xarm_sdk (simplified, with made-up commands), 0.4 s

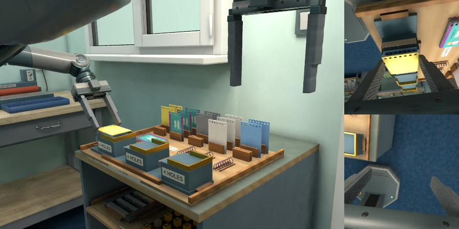R 529 -232 290, 0 0 -100, 0 -100 0, 128. L 562 375 102, -2 -67 -74, 100 -2 -1, 74. Base. Camera 42 -500 360, 67 71 -23, 72 -69 -3
right.set_servo_cartesian([528.9, -232.4, 289.8, 179.9, 0.1, 0.0])
right.set_gripper_position(850)
left.set_servo_cartesian([561.6, 375.0, 102.2, -178.9, 42.4, 89.8])
left.set_gripper_position(488)
base.move(0.0, 0.0, 0.0)

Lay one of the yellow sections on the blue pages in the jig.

right.set_servo_cartesian([528.8, -232.4, 289.8, 180.0, 0.1, 0.0])
left.set_servo_cartesian([561.2, 366.5, 91.6, -178.9, 41.9, 89.6])
left.set_gripper_position(475)
base.move(0.0, -0.1, 0.0)
